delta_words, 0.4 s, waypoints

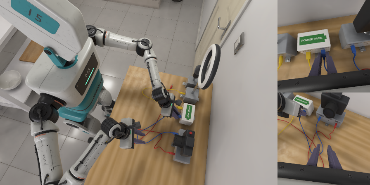R 0 826 156, 47 88 0, -1 0 -100, 28. L 214 925 311, 49 86 -14, -28 0 -96, 16. Base. Camera 1827, -2 89 46, 100 2 0

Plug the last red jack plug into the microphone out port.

R left 1 L left 3 up 4 away 1 tipaway 0 open 11 B500500500
